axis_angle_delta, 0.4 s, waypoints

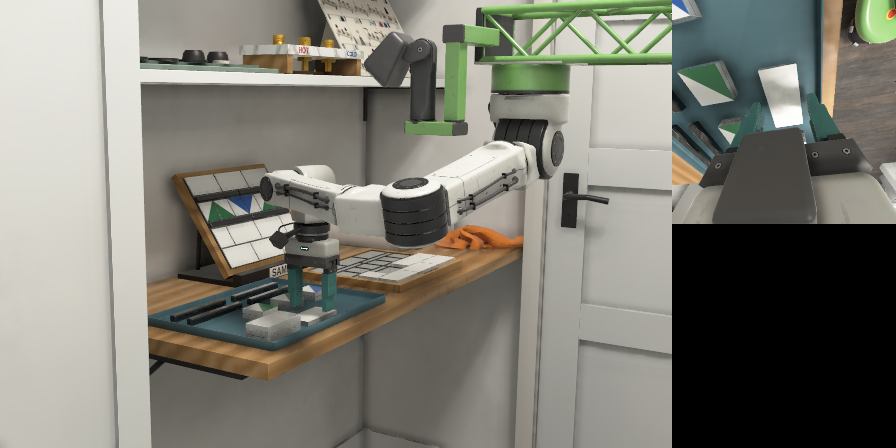R 657 228 38, -1 0 -100, -100 -7 1, 63. Base. Camera -282 1457 438, 58 -80 -16, -81 -58 1

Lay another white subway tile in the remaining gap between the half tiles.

position: 0.0 0.0 -1.6; rotation: 0.51 -0.23 0.83 0.1
base: 0.0 0.0 0.0
